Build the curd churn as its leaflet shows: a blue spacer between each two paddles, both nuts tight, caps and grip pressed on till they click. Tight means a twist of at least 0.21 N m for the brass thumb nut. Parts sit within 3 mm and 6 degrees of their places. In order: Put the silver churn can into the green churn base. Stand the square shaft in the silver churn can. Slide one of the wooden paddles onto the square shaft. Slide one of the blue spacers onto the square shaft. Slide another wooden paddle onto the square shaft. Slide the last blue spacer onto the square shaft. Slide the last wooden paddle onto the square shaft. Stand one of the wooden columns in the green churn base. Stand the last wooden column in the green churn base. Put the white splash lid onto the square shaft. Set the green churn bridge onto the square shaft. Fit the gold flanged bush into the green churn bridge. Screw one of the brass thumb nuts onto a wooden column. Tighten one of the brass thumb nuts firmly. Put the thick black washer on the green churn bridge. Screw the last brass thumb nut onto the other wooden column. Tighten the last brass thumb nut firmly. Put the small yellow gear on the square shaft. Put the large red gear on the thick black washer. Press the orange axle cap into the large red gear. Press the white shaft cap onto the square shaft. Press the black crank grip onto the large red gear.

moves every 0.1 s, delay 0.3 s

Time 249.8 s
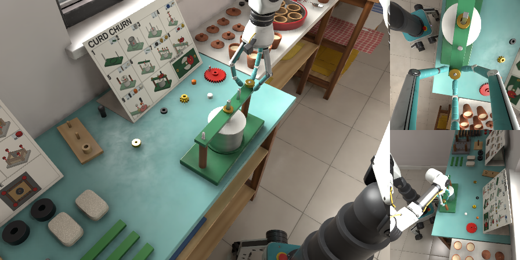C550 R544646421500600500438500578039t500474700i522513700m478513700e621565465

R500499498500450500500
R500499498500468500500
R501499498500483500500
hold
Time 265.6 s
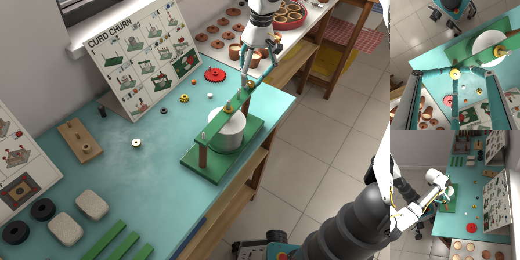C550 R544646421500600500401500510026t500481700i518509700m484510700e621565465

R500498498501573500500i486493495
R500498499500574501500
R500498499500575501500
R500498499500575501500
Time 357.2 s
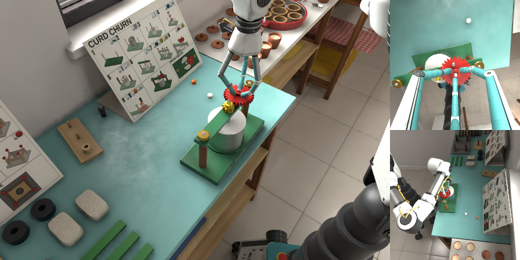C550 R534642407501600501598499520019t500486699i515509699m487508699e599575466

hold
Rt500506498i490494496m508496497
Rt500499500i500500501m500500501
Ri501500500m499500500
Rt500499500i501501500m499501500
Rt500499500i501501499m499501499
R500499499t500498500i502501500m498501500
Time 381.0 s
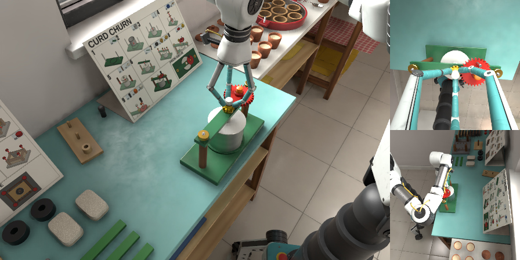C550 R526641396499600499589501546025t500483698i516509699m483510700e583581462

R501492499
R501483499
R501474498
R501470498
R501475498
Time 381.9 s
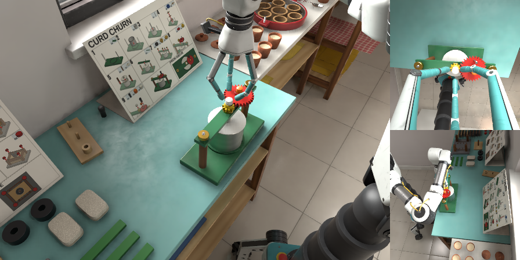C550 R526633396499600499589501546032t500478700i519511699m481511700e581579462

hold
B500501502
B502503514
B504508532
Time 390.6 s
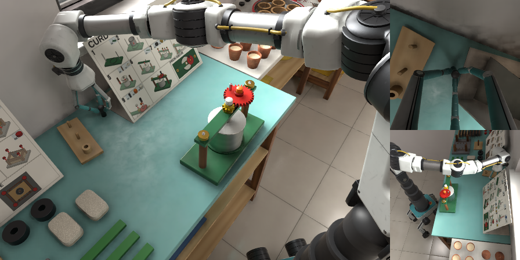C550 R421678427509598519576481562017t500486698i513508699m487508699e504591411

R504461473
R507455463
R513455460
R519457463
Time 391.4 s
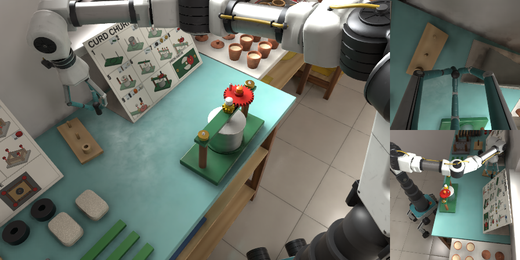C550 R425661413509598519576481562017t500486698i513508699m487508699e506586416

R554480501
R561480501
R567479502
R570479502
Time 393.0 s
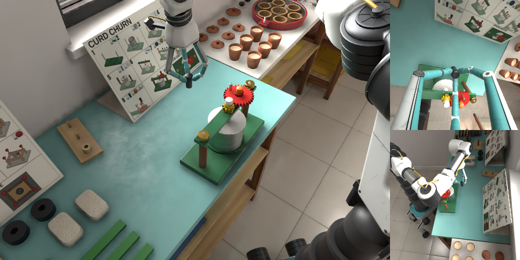C550 R503631413508598519576482562017t500486698i513508699m487509699e569562452

R558491500e564482493
R546496500e553487492
R529499499
R515500499
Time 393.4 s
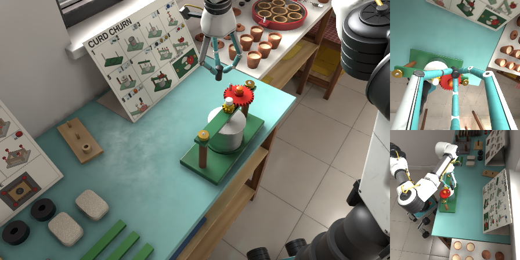C550 R524626414508598519577481562017t500486698i513508699m487508699e590555451

hold
Rt500516495i476485489m525485489
hold
hold
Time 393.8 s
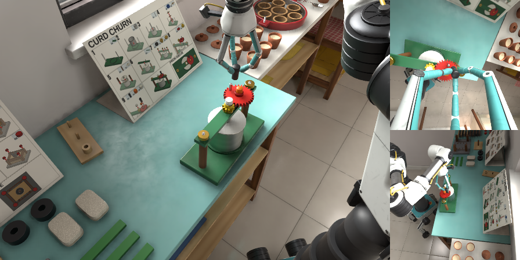C550 R531626414509598519576481562017t500486698i513508699m487508699e598553450

hold
hold
R499499499
hold
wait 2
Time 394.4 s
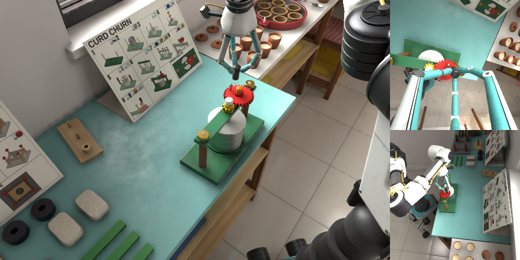C550 R531626414509598519576481562017t500485699i513507699m487508699e598553450

R500499499
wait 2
R498501497498500501500
R495502495496500502500
R494503494495500503500
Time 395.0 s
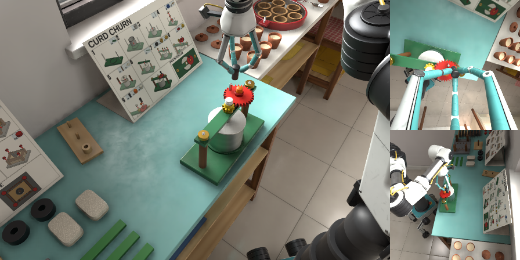C550 R531626414509598519576481562017t500485699i513507699m487508699e598553450

R494502494495500503500
R496501495
hold
hold
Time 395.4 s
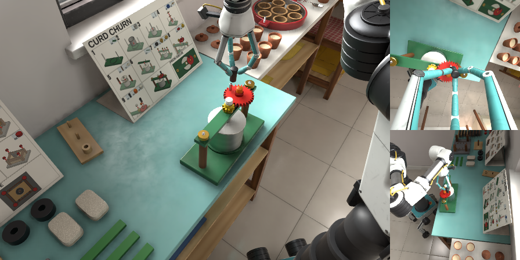C550 R529627412507599515577486562017t500485699i513507699m487508699e599554450

hold
hold
R501500499
R501502498
R501504498
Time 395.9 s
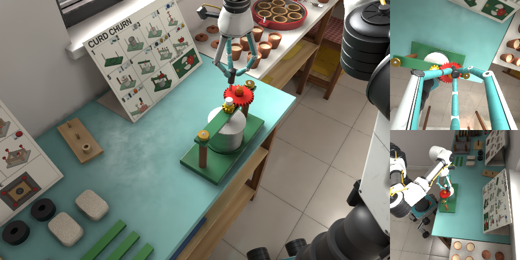C550 R528628412506599513577487563017t500485699i513507699m487508699e599554449

R501506498
R501506498
R501506499
R501506499
R500506499
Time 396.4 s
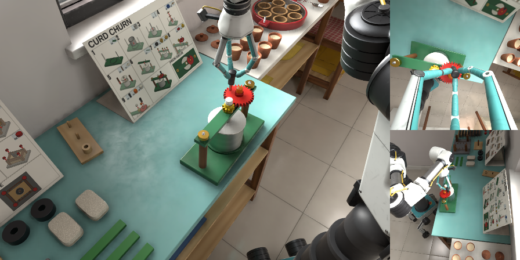C550 R529629412506599513577487563017t500485699i513507699m487508699e599554449

R500506499
R500506499
R501506499
R501506498
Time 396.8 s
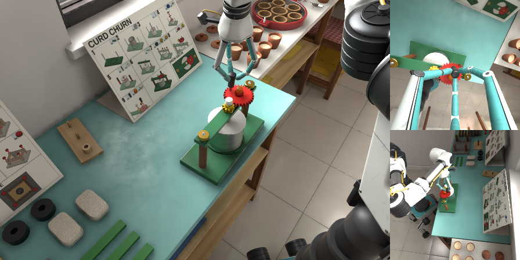C550 R529632412506599513577487563017t500485699i513507699m487508699e599554449

R501505498
hold
hold
hold
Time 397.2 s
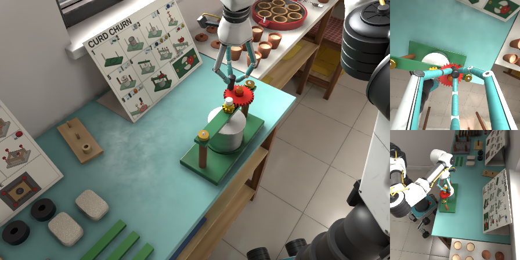C550 R529634412506599513577487563017t500485699i513507699m487508699e599553449

hold
R500500499t500523491i468481483m531482484
R500502499t500524491i466480482m533481483
R500505499m534481482
R501506499
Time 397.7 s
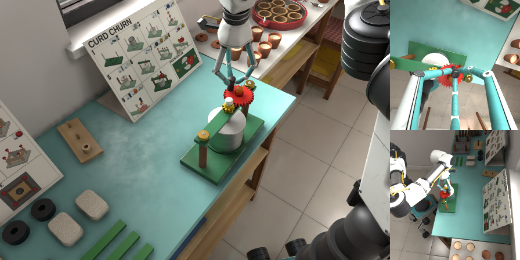C550 R529635412506599513577487563016t500485699i513507699m487507699e599553449

R501508499
R501509498
R502510498i465481482m532482484
Rt500526489m531481484
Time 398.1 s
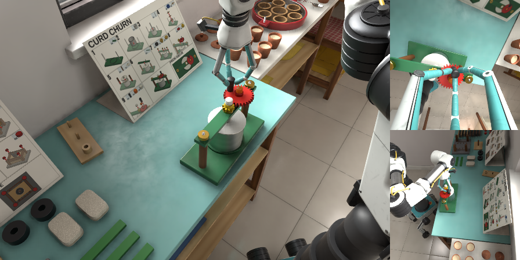C550 R528636412506599513577487562016t500486699i514507699m489507698e599553450

R501499500500500500500
hold
hold
R501500499
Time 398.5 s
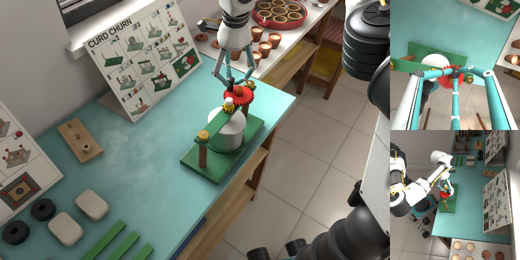C550 R528636412505599513577488562016t500487698i514507699m489508698e599553450

hold
hold
R500499499
hold
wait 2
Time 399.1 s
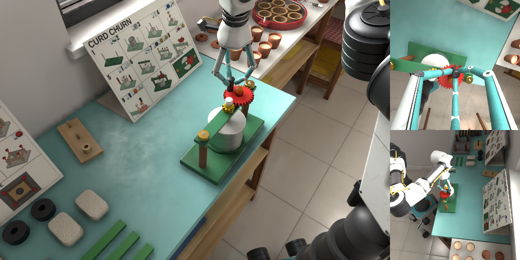C550 R528636412505599513577488562016t500486698i514507699m489508698e599553449

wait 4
Rt500520492i472484487m526485488
Rt500508497i489494496m510494496
Rt500499500i501500500m499500500
Rt500499500i501501500m499500500
Rt500499500i501501500m499500500
Rt500498500i501501500m499501500
Rt500495500i505503500m496502500
Rt500493501m494503501
hold
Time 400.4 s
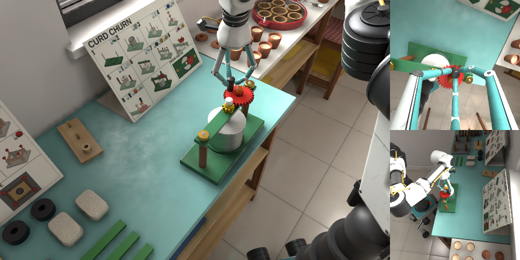C550 R528636412505599513577488562022t500483698i516509700m486509699e599553449

Ri501501500
R501497499m498500500
R501488498
R502476498t500497501i502501500m497501500
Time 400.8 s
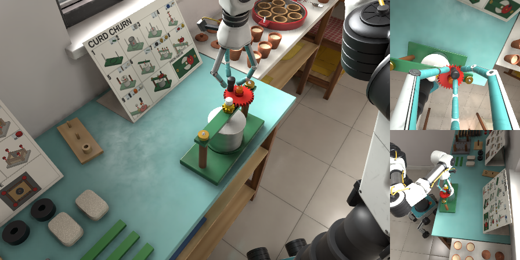C550 R528636412505599513577488562034t500477699i521512700m480512699e599553449

R502463498t500495501i504502500m496502500
R502456498t500498500i502501500m498501500
R501455498t500494500i505503500m495503500
R501459498500500499500t500498500i501501500m499501500
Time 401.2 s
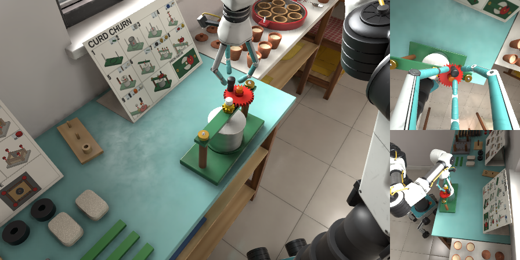C550 R528630412505599513577488562040t500474700i523513700m477513700e600553449

R500466499t500494500i505503500m495503500e501489498
R500473499t500494500i505503500m495503500e503482496
R500482499i505503500e504482495
hold
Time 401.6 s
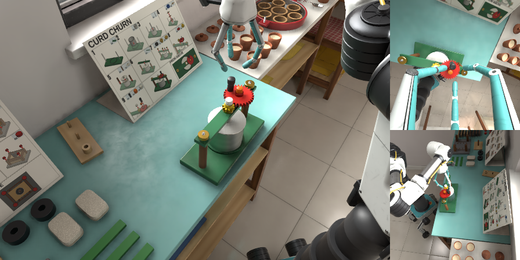C550 R529617412505599513577488562049t500469700i526515700m473515700e600551449

hold
hold
hold
hold
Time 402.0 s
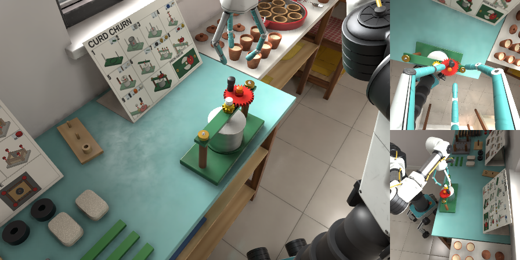C550 R529613412506599513577487562059t500464700i531518700m469518700e600547448

hold
hold
hold
hold
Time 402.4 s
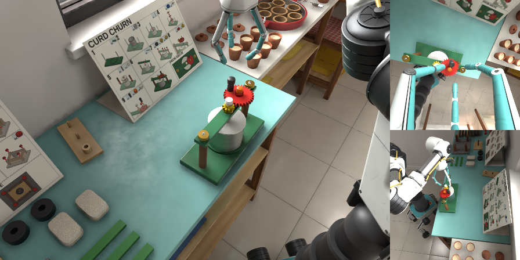C550 R529613412506599513577487562059t500464700i531518700m469518700e600547448

hold
hold
hold
hold
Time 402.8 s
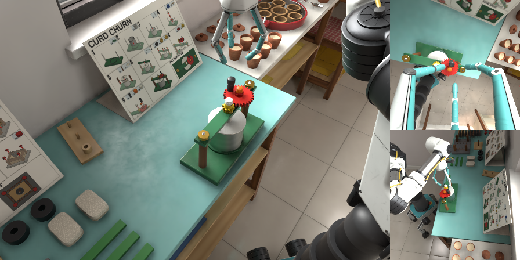C550 R529613412506599513577487562059t500464700i531518700m469518700e600547448

done
